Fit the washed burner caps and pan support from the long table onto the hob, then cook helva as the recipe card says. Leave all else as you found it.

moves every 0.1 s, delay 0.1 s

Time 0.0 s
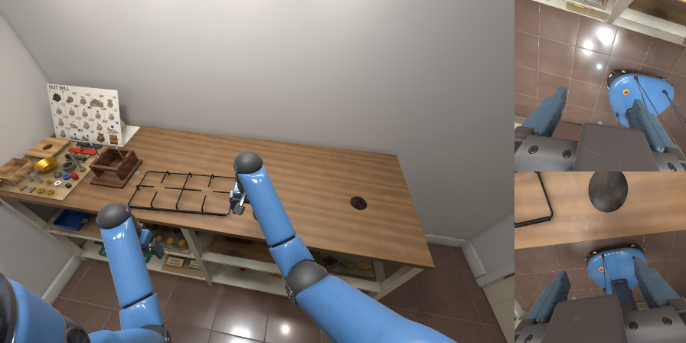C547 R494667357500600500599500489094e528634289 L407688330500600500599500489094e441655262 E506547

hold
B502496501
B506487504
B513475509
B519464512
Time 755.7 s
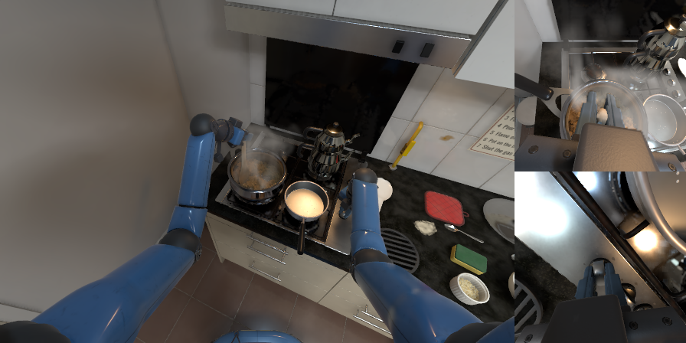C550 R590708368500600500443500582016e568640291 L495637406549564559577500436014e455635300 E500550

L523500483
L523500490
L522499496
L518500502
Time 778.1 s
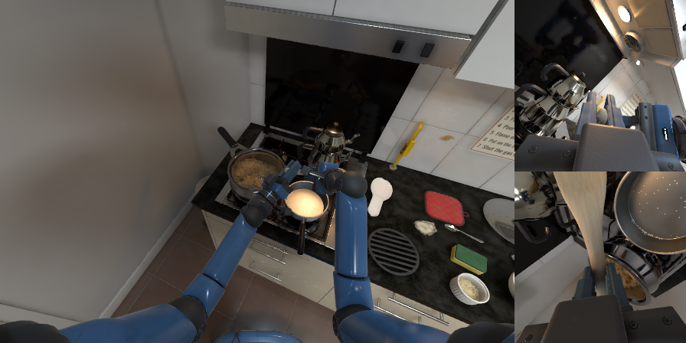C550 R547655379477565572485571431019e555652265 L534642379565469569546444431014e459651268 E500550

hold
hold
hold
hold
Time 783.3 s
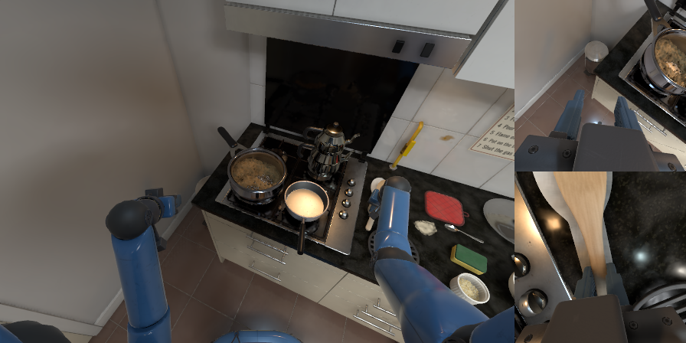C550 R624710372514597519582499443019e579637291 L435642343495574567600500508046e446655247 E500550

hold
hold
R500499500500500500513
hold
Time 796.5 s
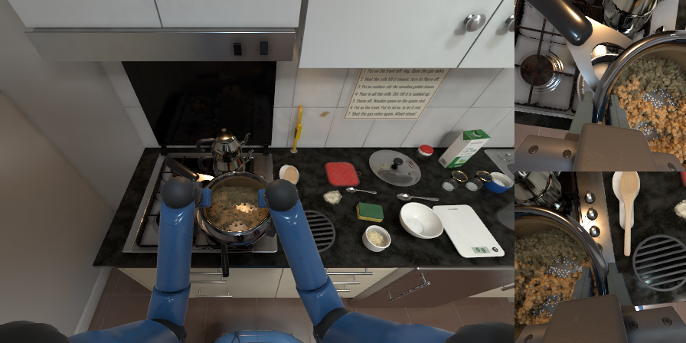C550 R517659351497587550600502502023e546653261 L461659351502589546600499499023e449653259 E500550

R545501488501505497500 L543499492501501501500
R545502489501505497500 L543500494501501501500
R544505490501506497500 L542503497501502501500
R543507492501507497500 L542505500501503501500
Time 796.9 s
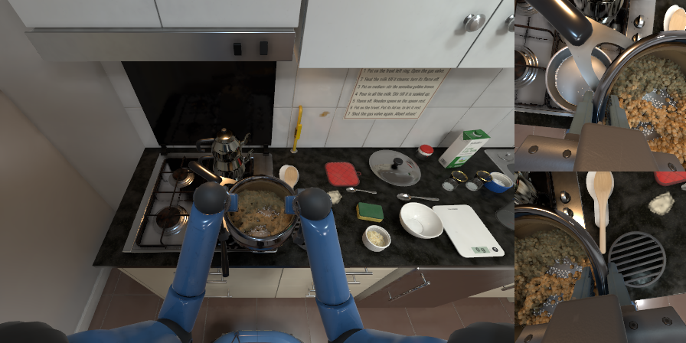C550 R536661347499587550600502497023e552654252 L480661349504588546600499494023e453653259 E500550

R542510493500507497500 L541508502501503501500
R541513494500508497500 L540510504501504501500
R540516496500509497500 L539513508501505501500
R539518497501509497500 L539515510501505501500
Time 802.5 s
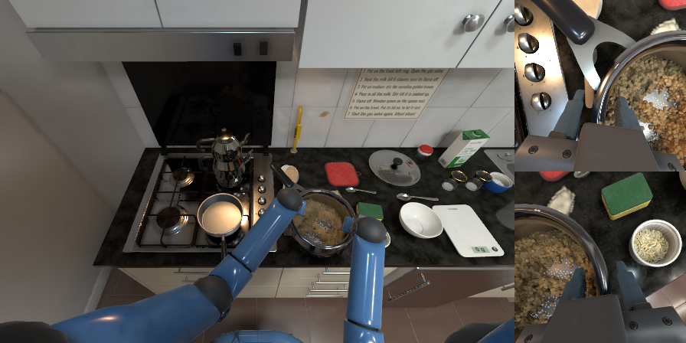C550 R586690343520586546592500461046e553655241 L534690365519588544592500461046e473644277 E500550

hold
R500498500500500500524 L500496500
R500491500 L499479500
R500484500 L497462499
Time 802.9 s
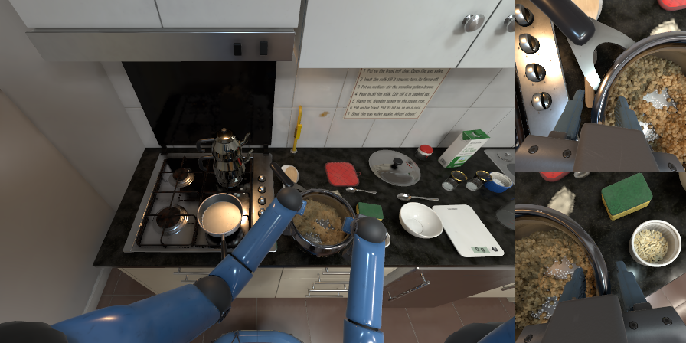C550 R586689343520586546592500461046e553655241 L534687365519588544592500461046e473644277 E500550

R500481499 L487460497501498500500
R500481500 L476468494501496500500
R500481501 L465477492502495500500
R500480501 L457482491503494500500
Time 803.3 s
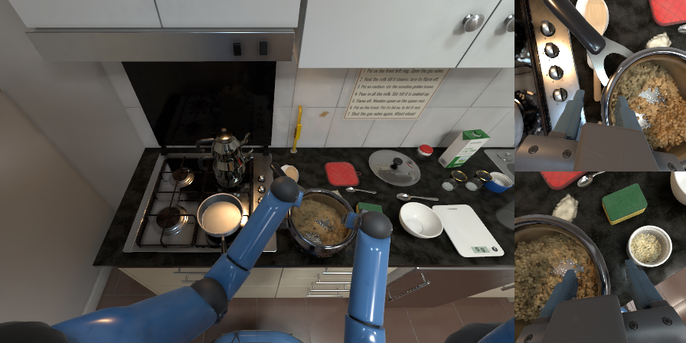C550 R586680344520586546592500461070e554655243 L525672363517587546594500466046e469646275 E500550

R501481501501500499500 L453485490503493500500
R502481502 L452486489503493500500
R502481503502501499500 L452485489503493500500
R503481504 L453485490503493500500
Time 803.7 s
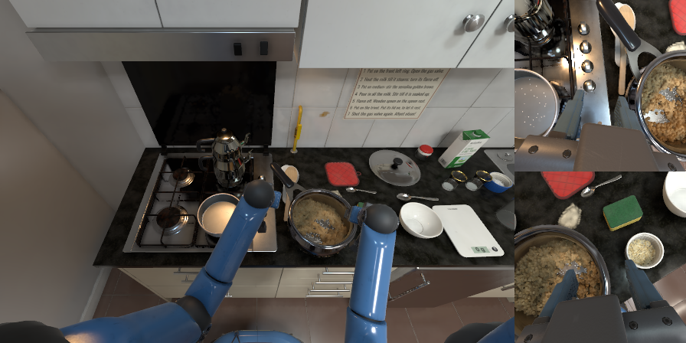C550 R587672345521585548592500460070e555655246 L504665358512585552597501475046e460651267 E500550

R504482505502501499500 L453485490504493500500
R505482506503501499500 L453486489503493500500
R504481505503500499500 L453485490503493500500
R504481505503500499500 L453485490503493500500
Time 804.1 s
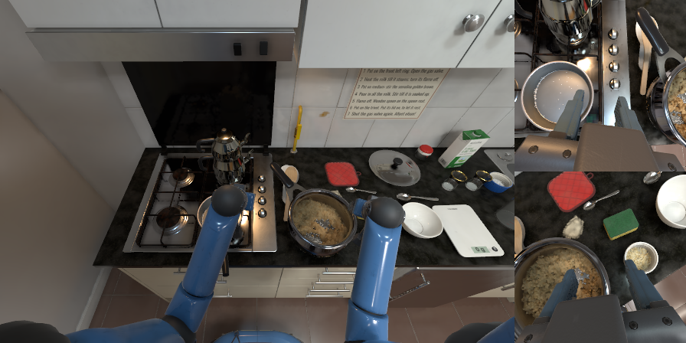C550 R589664347523583551591500460070e556655250 L484658354508582557599501485046e453653259 E500550

R504482505503501499500 L453485489503493500500
R504481505503501498500 L453485489503493500500
R505481506503501498500 L453485490504493500500
R505482506503500499500 L453485490504493500500
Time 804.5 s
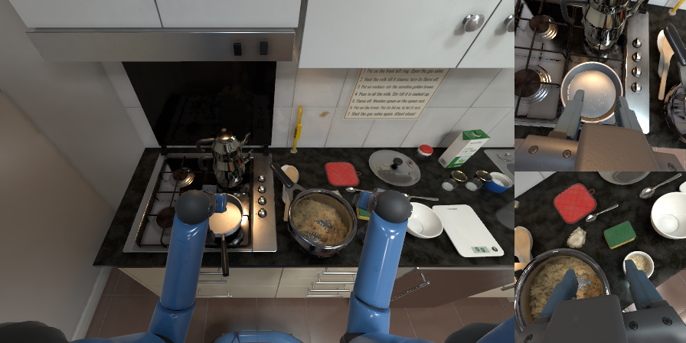C550 R591656349525580554591500458070e557654254 L463651349502579562600501496046e448655252 E500550

R504482505502500499500 L454485489503493500500
R504481505502501499500 L454484489503493500500
R504481506503501499500 L453484490503493500500
R504483505503500499500 L456486491503494500500
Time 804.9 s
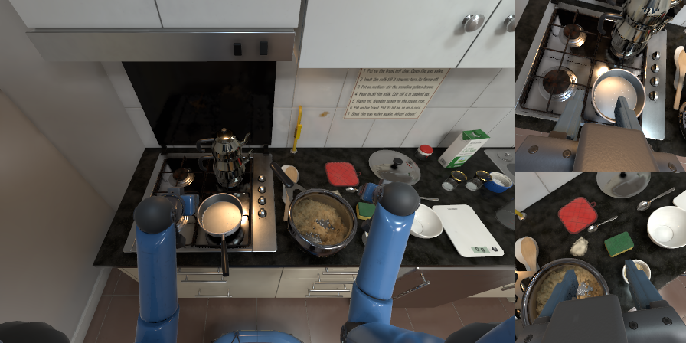C550 R593647352527577558591500458070e559653259 L440644344496575566600500507046e446655248 E500550

R502489503502500499500 L474491494502496500500
L492497498
R501500500
hold
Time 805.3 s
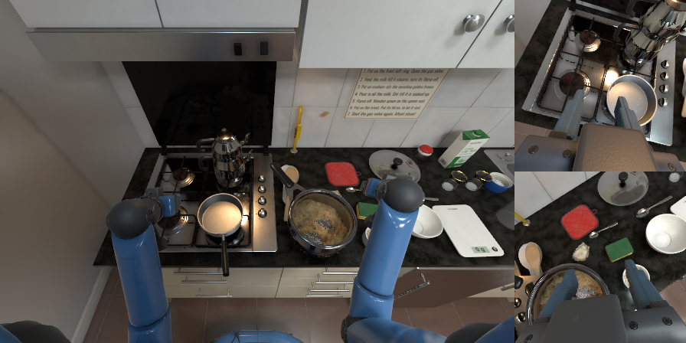C550 R593645352527576559591500458070e560653261 L436642343494574567600500509046e446655248 E500550

hold
hold
B500498502
B499493509
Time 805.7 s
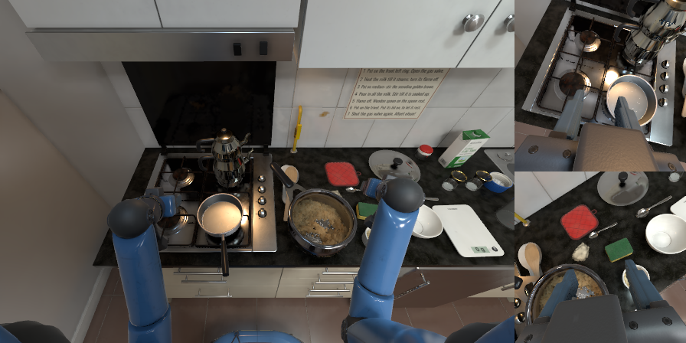C550 R593645352527576559591500458070e560653260 L436642343494574567600500509046e446655248 E500550

B497485518
L502499499 B495477528
B494471537
B494465545
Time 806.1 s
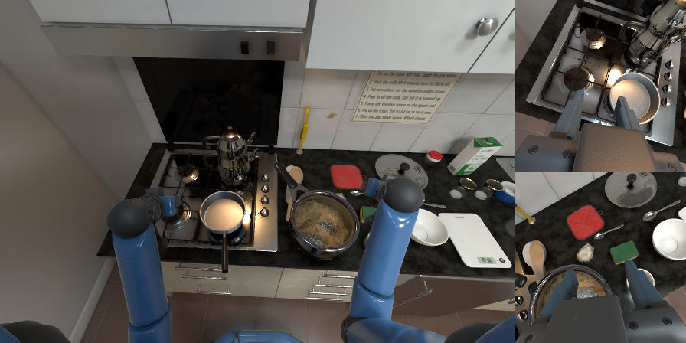C550 R593645352527576559591500458070e560653260 L436642343494574567600500509046e447655247 E500550

B493459550
B493455556
B493453560
B493451562
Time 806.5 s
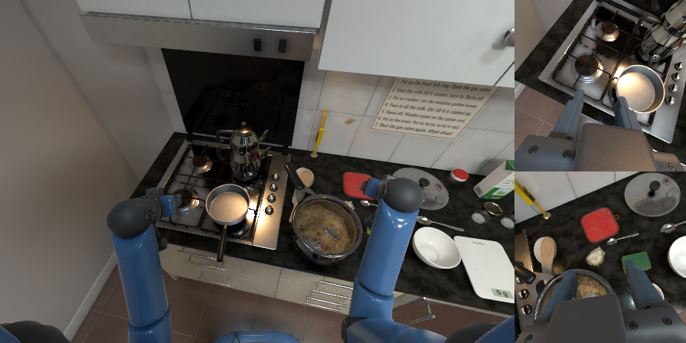C550 R593645352527576559591500458070e560653261 L436642343494574567600500509046e446655248 E500550

B492450563
B492450563
B493453560
B493456556
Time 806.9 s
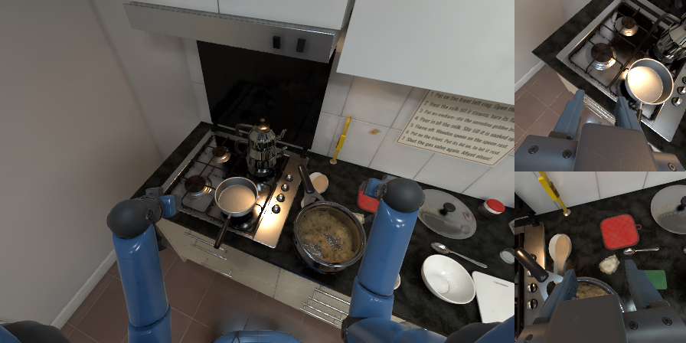C550 R593645353527576559591500458070e559653261 L435642343494574567600500509046e445655248 E500550

B493460551
B494465545
B495471537
B496478529
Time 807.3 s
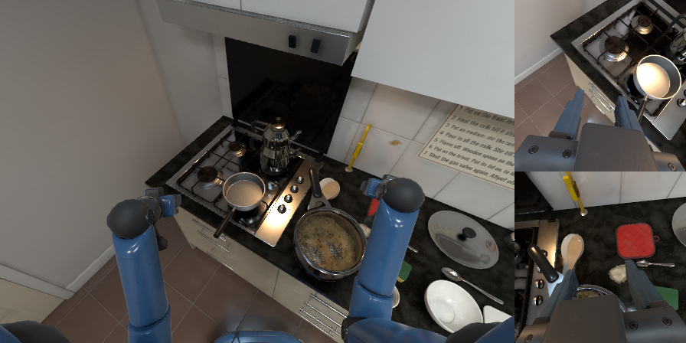C550 R593645352527576559591500458070e559653261 L435642343494574567600500509046e445655248 E500550

B497485520
B498492510
hold
hold
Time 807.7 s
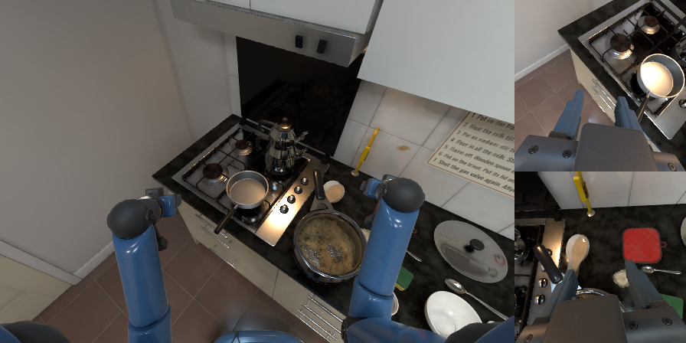C550 R593645352527576559591500458070e559653261 L435642343494574567600500509046e445655248 E500550

hold
hold
hold
hold
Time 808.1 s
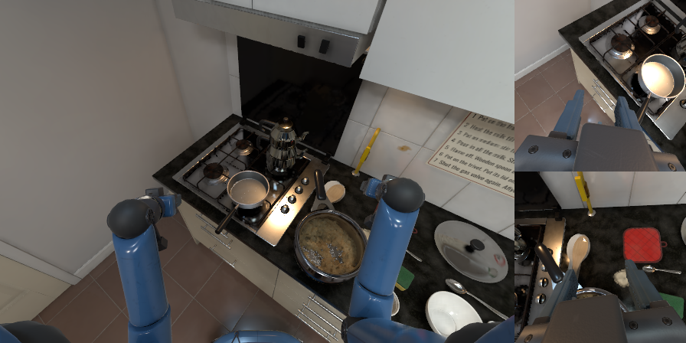C550 R593645352527576559591500458070e560653261 L436642343494574567600500509046e446655247 E500550

hold
hold
hold
R502501499
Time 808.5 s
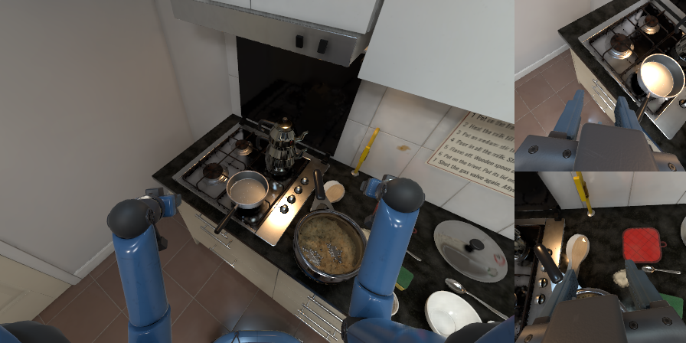C550 R593645352527576559591500458070e559653261 L435642343494574567600500509046e446655248 E500550

R519508495500502500500
R538516491499505501500
R547519488499506501500
R548519488499506500500
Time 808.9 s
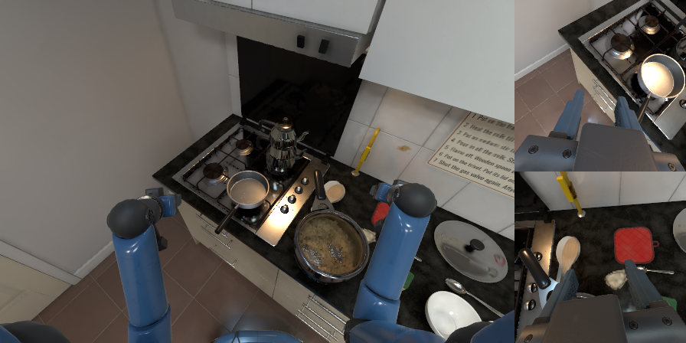C550 R607651349530577556588501453070e562653258 L436642343494574567600500509046e446655247 E500550

R546519488499506500500
R545519488499506501500
R545519488499506501500
R545519488499506500500
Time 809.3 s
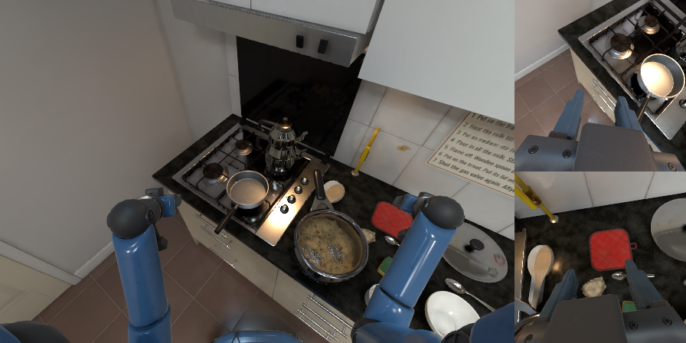C550 R627660344533579552584501445070e565653258 L436642343494574567600500509046e446655248 E500550

R546518488499506500500
R546518489499506500500
R546519488499507500500
R546519488499507500500
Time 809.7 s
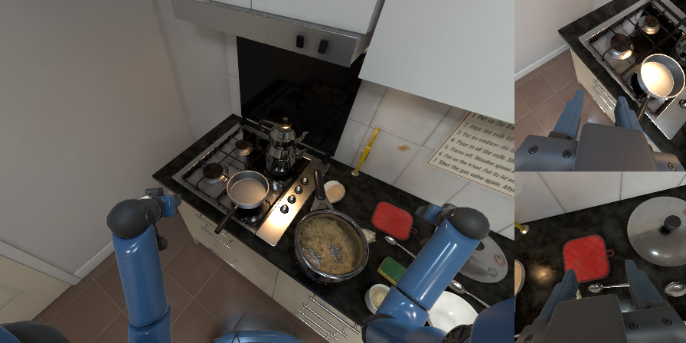C550 R647668339538579548578501437070e571652260 L435642343494574567600500509046e445655247 E500550

R545519488499506500500
R545518489499506501500
R546518489499506501500
R546518488499506500500
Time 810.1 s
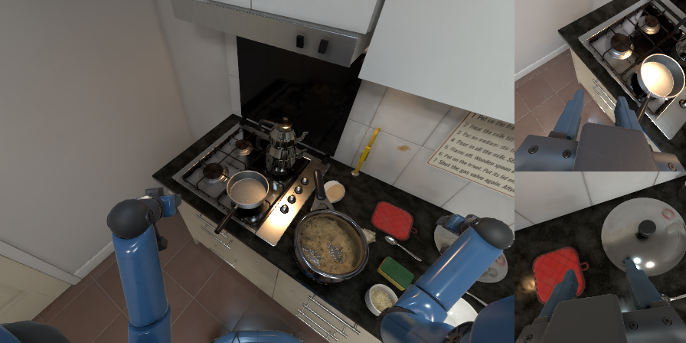C550 R668677333540581543572501431070e581649263 L436642343494574567600500509046e446655247 E500550

R545519488499506500500
R545519488499506500500
R545518489499506500500
R542516490499506500500
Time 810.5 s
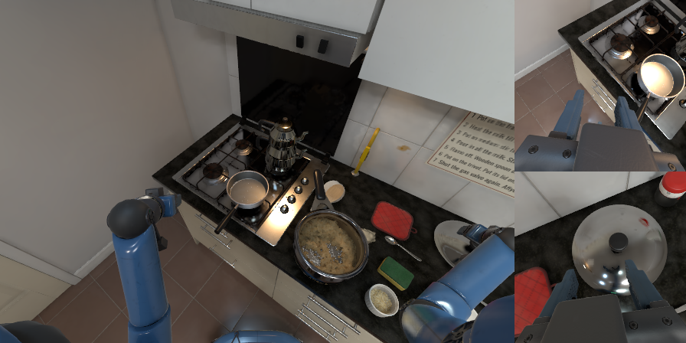C550 R688685328544581538566500425070e593643266 L435642343494574567600500509046e446655248 E500550

R526510494
R508503498
hold
hold
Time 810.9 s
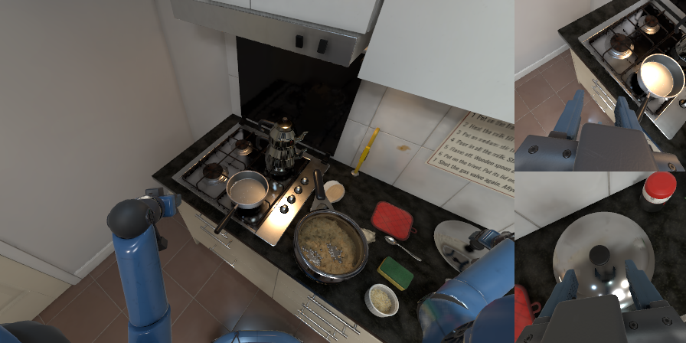C550 R694688326545582537563500423070e598640267 L435642343494574567600500509046e445655247 E500550

hold
hold
hold
R500499501
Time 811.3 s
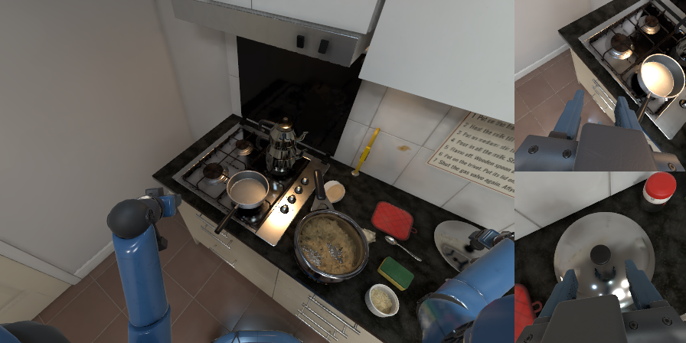C550 R694688326545582537563500423070e598640267 L436642343494574567600500509046e446655247 E500550

hold
R499499500
hold
R501502500
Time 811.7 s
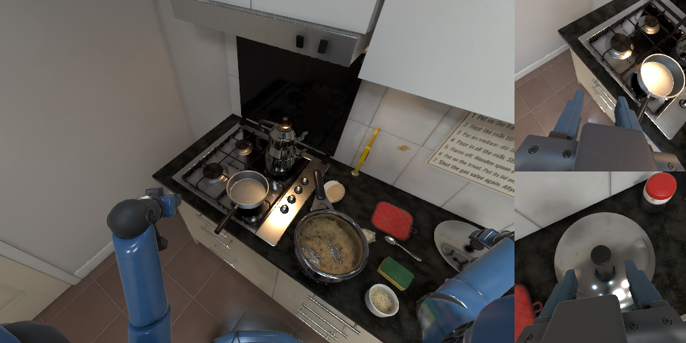C550 R694688327545582537563500423070e598640267 L436642343494574567600500509046e446655247 E500550

R506511504
R512521509
R515526511500500501500
R515526511
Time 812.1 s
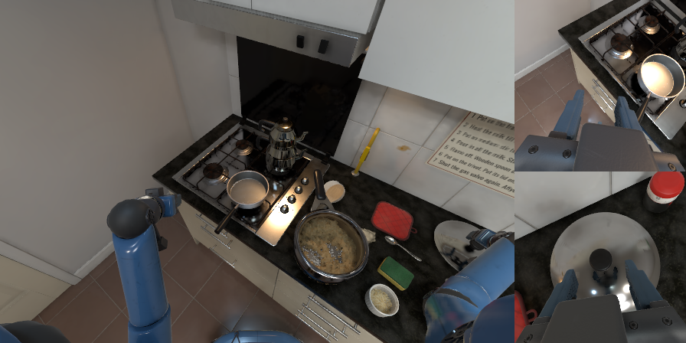C550 R699696330544582537563500423070e604635270 L436642343494574567600500509046e446655248 E500550

R512521509
R509516507
R507512505
R506510504
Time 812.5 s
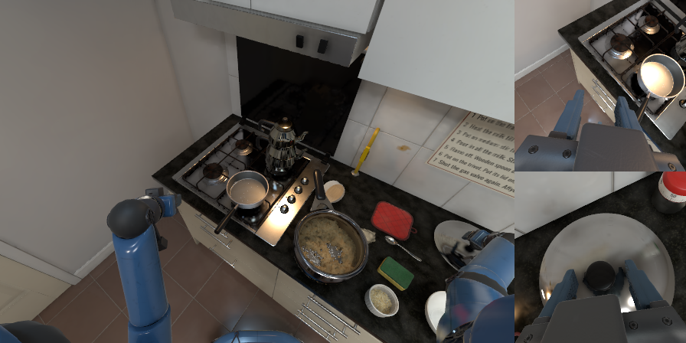C550 R703704333544582537563500423070e612625275 L435642343494574567600500509046e445655247 E500550

R503506503
hold
hold
hold
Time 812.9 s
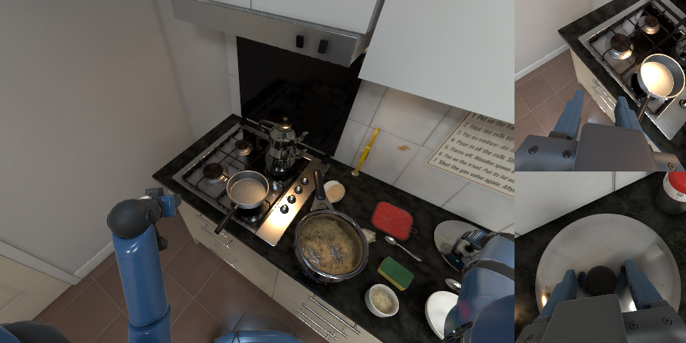C550 R704705334544582537563500423070e616621278 L435642343494574567600500509046e445655247 E500550

hold
hold
R500500499
R501500498
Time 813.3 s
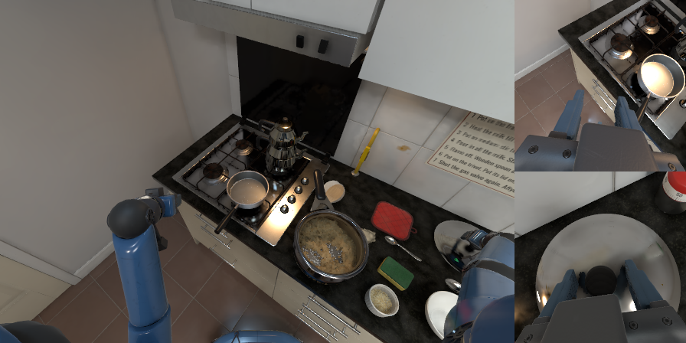C550 R704705334544582537563500423070e616621278 L436642343494574567600500509046e446655248 E500550

hold
hold
hold
R499499500499500500460
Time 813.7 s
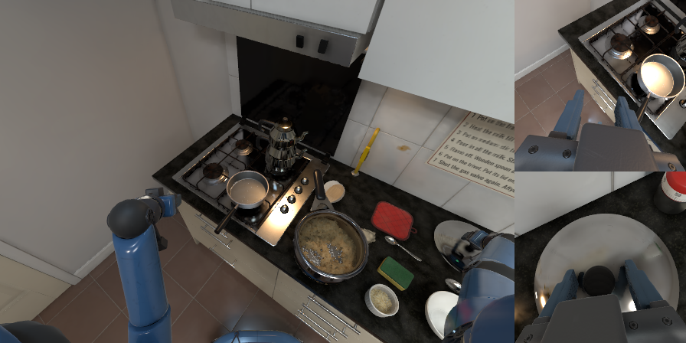C550 R704705333544582536563500423070e616621277 L435642343494574567600500509046e446655248 E500550

R500499500499500500460
R500500500500500500460
hold
R500500500500500500460
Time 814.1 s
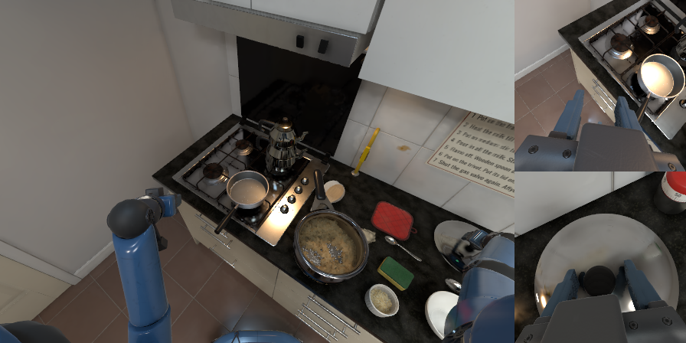C550 R704705334544582536563500423053e616621278 L436642343494574567600500509046e446655247 E500550

R500500500500500500460
R500499500500500500460
R500499500500500500490
R500499500500500500490
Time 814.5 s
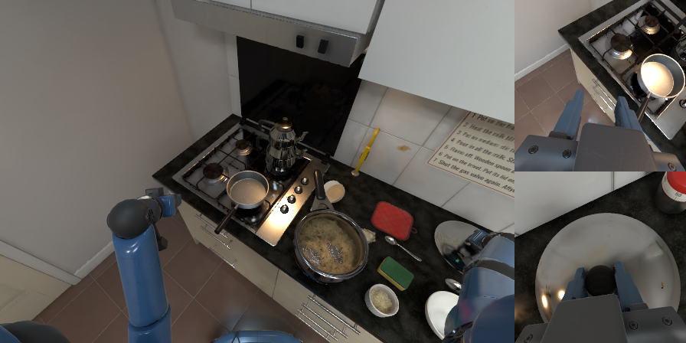C550 R704705334544582536563500423041e616620278 L435642343494574567600500509046e446655247 E500550

R500499500500500500490
hold
hold
hold
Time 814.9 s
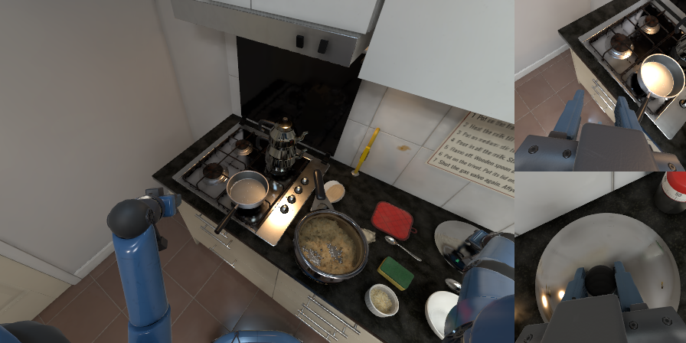C550 R704706334544582536563500423041e616620278 L435642343494574567600500509046e446655247 E500550

hold
hold
R500490500
R500478499
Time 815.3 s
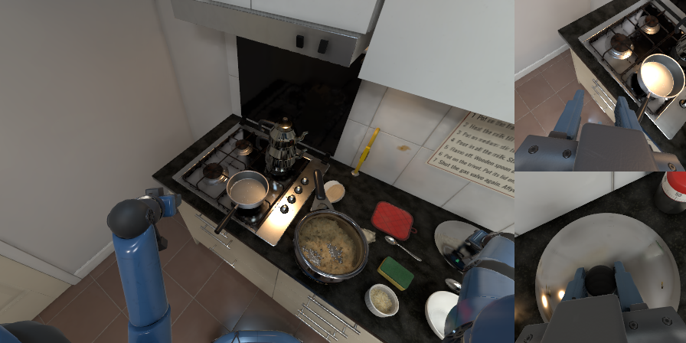C550 R704704334544583536563500423041e615622277 L435642343494574567600500509046e445655247 E500550

R499467495
R497459490501499499500
R496454487501498499500
R496453487500497500500
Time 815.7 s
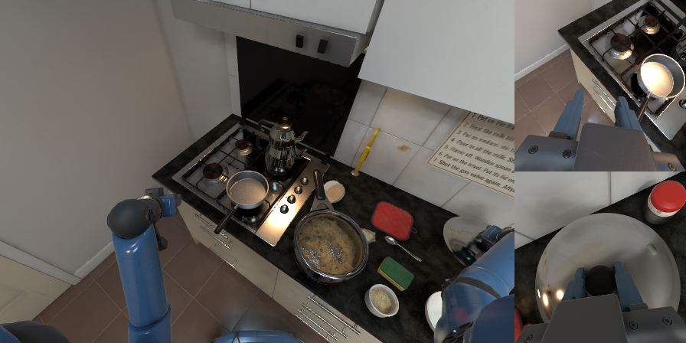C550 R703688330543582537564500423041e607632271 L435642343494574567600500509046e445655247 E500550

R493457488500497500500
R488461490500497500500
R481468492500497500500
R474473495501497499500
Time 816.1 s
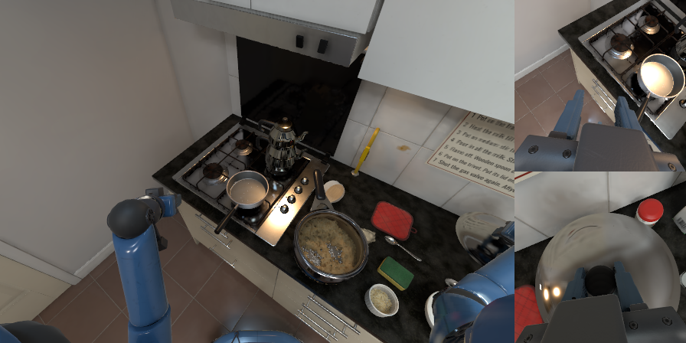C550 R698671325542583538568500426041e603637267 L435642343494574567600500509046e445655247 E500550

R465481497501497500500
R459486499500497500500
R453491501500496500500
R449496503500496500500
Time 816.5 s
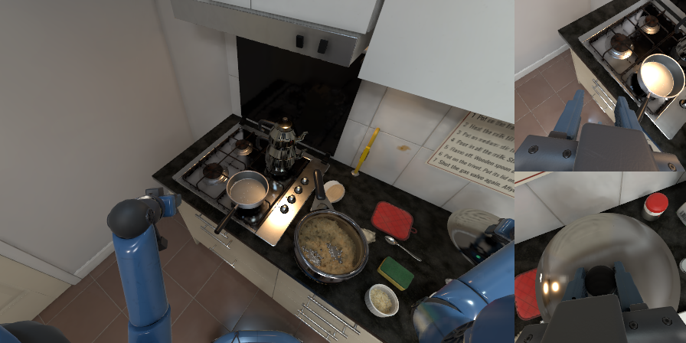C550 R681665325540582540571500430041e591644264 L435642343494574567600500509046e445655247 E500550

R447498503500496500500
R447498503500496500500
R446498503500496500500
R446498503500496500500
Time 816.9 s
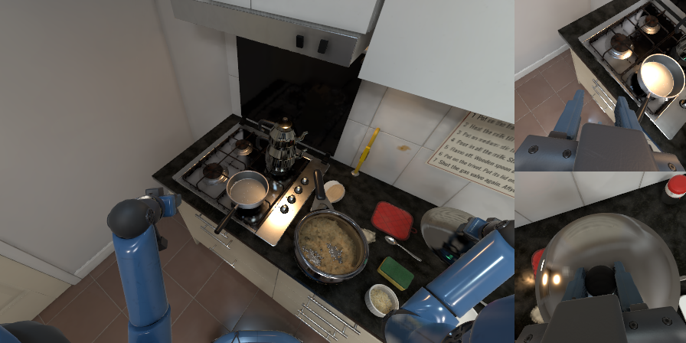C550 R657664326538582542575499434041e576651259 L435642343494574567600500509046e445655247 E500550

R446498503501496500500
R446499503501495501500
R446499503500495501500
R446499504500496500500
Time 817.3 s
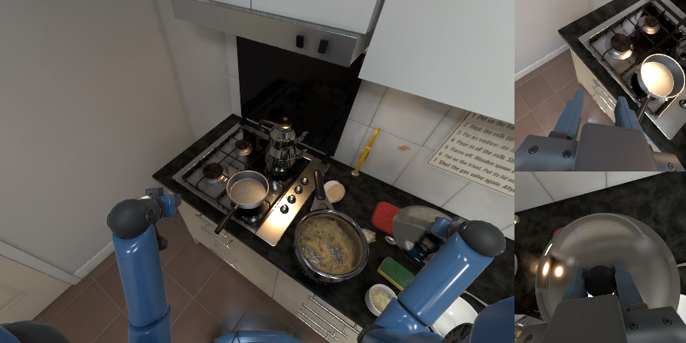C550 R634663327535582545579500438041e563654252 L435642343494574567600500509046e446655247 E500550

R446499503500496500500
R446499503500496500500
R446499503500495500500
R446499503501495501500
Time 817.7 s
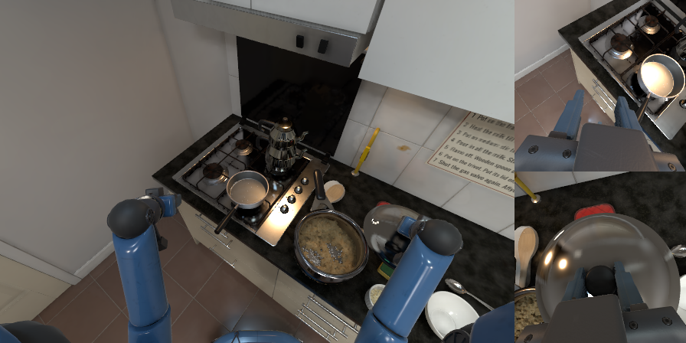C550 R611663328533582546582499443041e554655243 L435642343494574567600500509046e446655247 E500550

R447499503501496501500
R447499503500496500500
R447499503500495500500
R446499503500495501500
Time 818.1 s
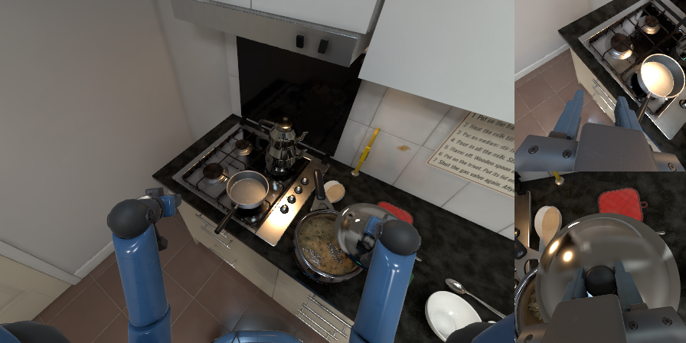C550 R588663329530582549585499448041e551655234 L435642343494574567600500509046e446655247 E500550

R446499503500496501500
R448500503500496500500
R460505502500496500500
R474510501
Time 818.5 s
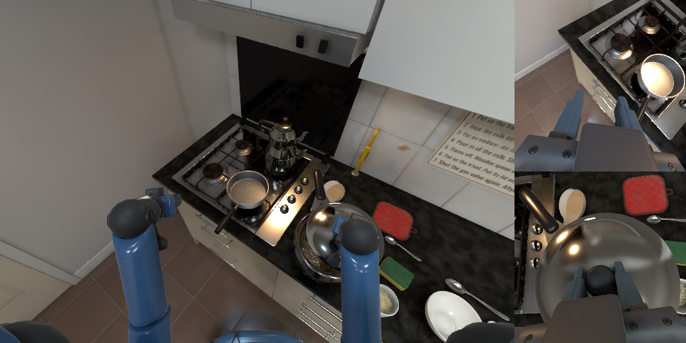C550 R567664330528582550588499452041e555654231 L436642343494574567600500509046e446655247 E500550

R487508500
hold
hold
hold
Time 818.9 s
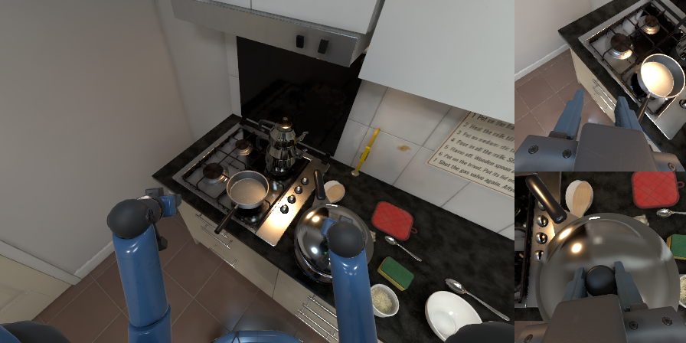C550 R564666330527582550588500453041e555654230 L435642343494574567600500509046e445655247 E500550

R500508501501499500500
R500517502
R500518501
R500514500
